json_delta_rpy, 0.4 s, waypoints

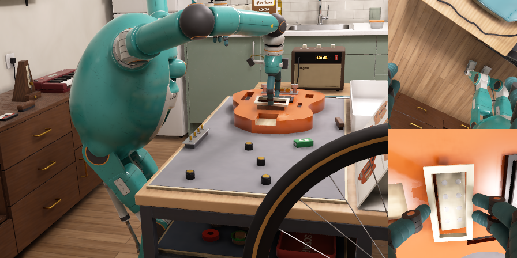R 499 -201 949, -2 15 -99, 15 98 15, 50, tips 0 -35 145, 12 32 147, -12 32 147. L 289 452 1054, 0 0 -100, 34 -94 0, 126, tips 0 75 145, 12 -74 147, -12 -74 147. Base. Camera 468 -1771 1324, -14 95 -29, 99 13 -4

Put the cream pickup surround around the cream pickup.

{"right": {"position": {"x": -2.8, "y": 3.2, "z": -5.2}, "rotation": {"roll": -0.5, "pitch": -0.2, "yaw": 0.0}, "grip": 0.29, "thumb": {"thumb_x": 0.0, "thumb_y": 7.5, "thumb_z": -1.1}, "index": {"index_x": 0.0, "index_y": -4.5, "index_z": -1.0}, "middle": {"middle_x": 0.0, "middle_y": -4.5, "middle_z": -1.0}}, "left": {"position": {"x": -0.1, "y": -0.2, "z": 0.2}, "rotation": {"roll": 0.0, "pitch": 0.0, "yaw": -0.1}}, "base": {"forward": 0.0, "left": -0.2, "turn_left": 0.0}}
